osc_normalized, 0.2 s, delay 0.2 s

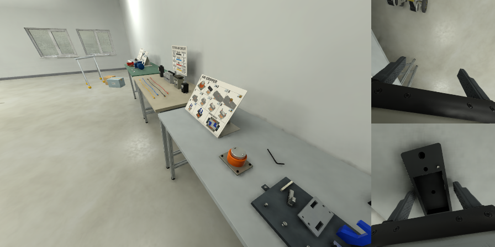R 246 -705 24, 0 0 -100, -20 98 0, 82. L 324 393 495, 0 0 -100, 0 100 0, 110. Base. Head -1 34. Camera 128 -2 487, 83 -2 -56, -3 -100 0

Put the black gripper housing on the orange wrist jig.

[0.000, 0.000, 0.000, 0.000, 0.000, 0.000, 0.27, 0.000, 0.000, 0.000, 0.000, 0.000, 0.000, -1.00, 0.000, 0.000, 0.000, 0.000, 0.000]
